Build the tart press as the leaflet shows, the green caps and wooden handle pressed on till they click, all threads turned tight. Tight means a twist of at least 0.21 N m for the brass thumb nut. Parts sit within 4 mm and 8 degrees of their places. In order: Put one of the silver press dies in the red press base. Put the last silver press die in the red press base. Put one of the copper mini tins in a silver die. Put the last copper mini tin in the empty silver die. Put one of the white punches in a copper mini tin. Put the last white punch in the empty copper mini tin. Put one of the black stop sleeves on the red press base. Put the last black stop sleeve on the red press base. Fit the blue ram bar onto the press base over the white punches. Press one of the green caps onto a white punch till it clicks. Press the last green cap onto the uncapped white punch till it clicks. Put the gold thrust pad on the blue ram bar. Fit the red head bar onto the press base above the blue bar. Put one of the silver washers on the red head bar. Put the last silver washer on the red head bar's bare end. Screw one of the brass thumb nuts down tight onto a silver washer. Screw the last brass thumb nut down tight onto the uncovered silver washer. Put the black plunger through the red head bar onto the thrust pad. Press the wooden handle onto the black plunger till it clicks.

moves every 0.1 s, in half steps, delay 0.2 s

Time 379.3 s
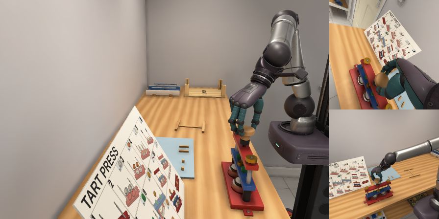C519 R563574421500600500413500450040t515517624i524572626m506572625r490543556l478542551e623499515

Rt502530492i498486496m499485495
Rt503531492
R502504504t503532491i498485496m499483494
R501506502
R501512502t503535490i498483496m500482494
R501518502t503539487i498481495m500480493
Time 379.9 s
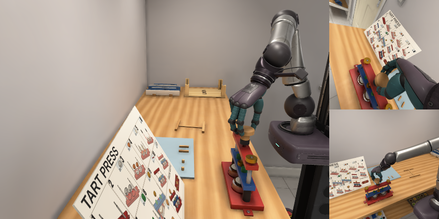C519 R563574421500600500413500450039t515517624i524571625m505571625r490543556l478542551e623499515

R502524504t504543485i498479494m500479492
R502526504t504543484
R502530504i497479493m500478491
R502532504
hold
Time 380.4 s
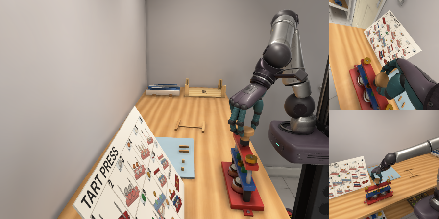C519 R563575421500600499413500450038t515518624i524570625m506571625r490543556l478542551e622499514

R502526506
R502518506
R504510505
R502504506
R502500504
R502500504
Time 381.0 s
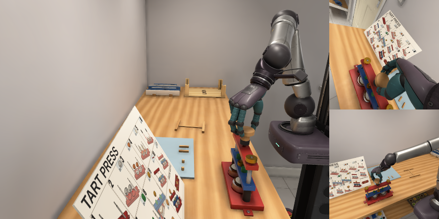C519 R563575421500600499413500450039t515516624i524569625m507570624r490543556l478542551e623499514

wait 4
Rt504540487i498482495m499481493
Rt501519497i499492499m499491498
Rt500499500i500501500m500501500
Rt500497500i499502500m500502500
Rt500496500i500504500m501504500
Rt500491499i500513500m500513500r500499502l500499501
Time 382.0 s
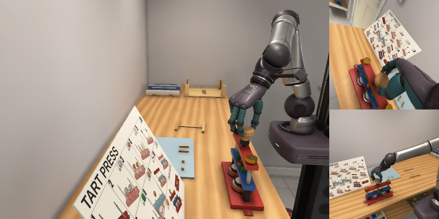C519 R563575421500600500413500450041t515515624i524570625m506571625r490543556l478542551e623499515

Rt500490499i500516500m500516500r500498506l501498505
Rt500494500i500511500m499511500r500498504l500499504
Rt500499500r500497504l500499503
Rr500498504l500500502
Rt500502500
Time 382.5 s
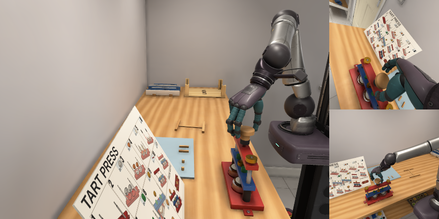C519 R563575421500600500413500450068t515504624i524587625m506587625r490541560l478540555e623499515

Rl501500502
R503496501r500500502
R503494501l500500502e495502504
R501490502r500501501
R502480504r500501501
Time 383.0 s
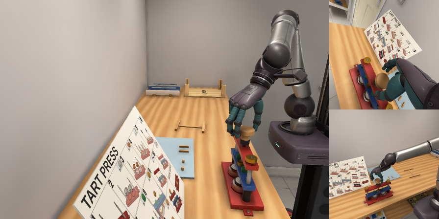C519 R563575421500600500413500450066t515506624i524587625m506587625r490539565l479540558e623499515

R502468504l501499501
R503450503
R506434504
R512420513e522496517
R522414523e527498530
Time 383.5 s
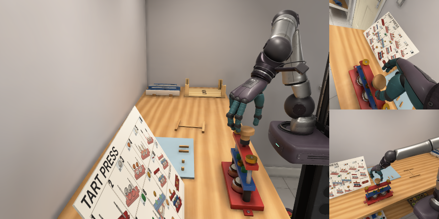C519 R563568421500600500413500450066t515506624i524587625m506587625r490540566l479539560e624499516

R533420532e522502543
R540434540
R540450540
R536464535
R526476526
